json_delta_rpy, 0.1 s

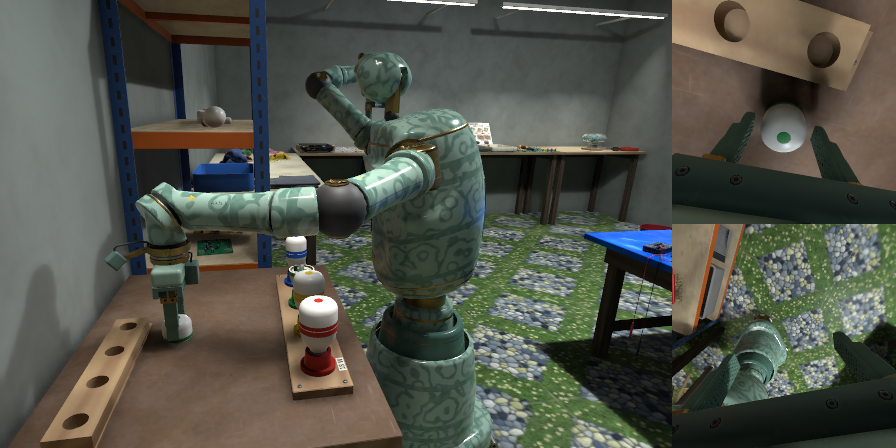R 91 -520 337, 0 1 -100, -68 -73 -1, 110. L 578 459 31, 0 0 -100, 19 -98 0, 66. Base. Camera 325 1151 411, -4 -96 -27, -100 4 2

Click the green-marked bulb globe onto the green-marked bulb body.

{"left": {"position": {"x": -0.9, "y": -0.1, "z": -2.6}}}
